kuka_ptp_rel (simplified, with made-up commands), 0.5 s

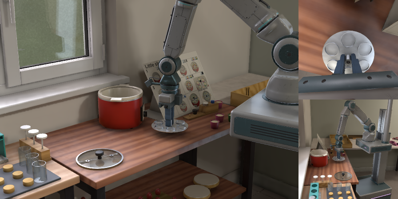R joints -10 44 1 121 -2 15 2, 473 77 726, 0 0 -100, 17 -98 0, 15. Torso joints 483. Base. Camera -368 1485 1343, 53 -79 -31, -83 -55 -1

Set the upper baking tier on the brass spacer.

PTP_REL {A1 0.43, A2 -9.09, A3 -0.20, A4 -8.96, A5 0.91, A6 18.24, A7 0.81}
GRIP(0.0)
